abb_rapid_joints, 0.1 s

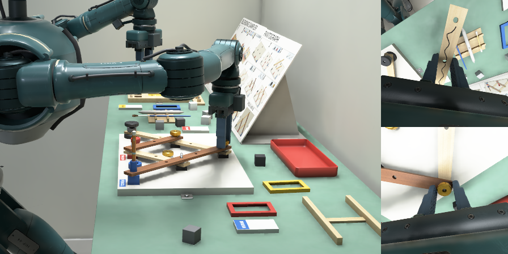R joints 94 5 -91 74 -86 91 -87, 488 33 40, 0 0 -100, 42 91 0, 32. L joints 147 91 -120 120 103 -113 -8, 310 412 140, 0 0 -100, 64 77 0, 25. Torso joints 243. Base. Camera 260 -1401 442, 10 96 -25, 100 -10 2
T_ROB_R: MoveAbsJ [94.0,5.5,-90.9,74.1,-86.2,90.7,-86.6], vmax, fine, tool0;
T_ROB_R: g_MoveTo 32.0;
T_ROB_L: MoveAbsJ [146.5,90.8,-120.5,119.6,102.9,-112.8,-7.9], vmax, fine, tool0;
T_ROB_L: g_MoveTo 24.5;
Set_torso [243.1];
Set_base [0.0,0.0,0.0];

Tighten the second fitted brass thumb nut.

T_ROB_R: MoveAbsJ [93.9,5.5,-90.8,74.2,-86.3,90.7,-88.9], vmax, fine, tool0;
T_ROB_L: g_MoveTo 19.0;
Set_base [0.1,0.0,0.0];
